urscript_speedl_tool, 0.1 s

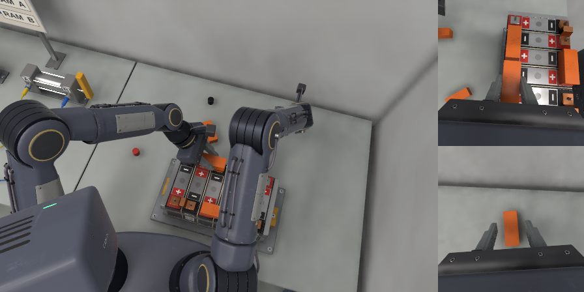R 283 1036 621, 6 85 52, 99 0 -12, 52. L 18 915 391, 54 83 -15, -27 0 -96, 31. Base. Camera 1099, 4 90 43, 100 -4 0

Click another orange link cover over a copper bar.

speedl(in_tool([-0.026, -0.003, 0.045, 0.00, 0.00, 0.00]), a=5) # right
rq_move(134) # right
speedl(in_tool([-0.011, -0.002, 0.016, 0.00, 0.00, 0.00]), a=5) # left
rq_move(254) # left
set_base([0.000, 0.000, 0.00])
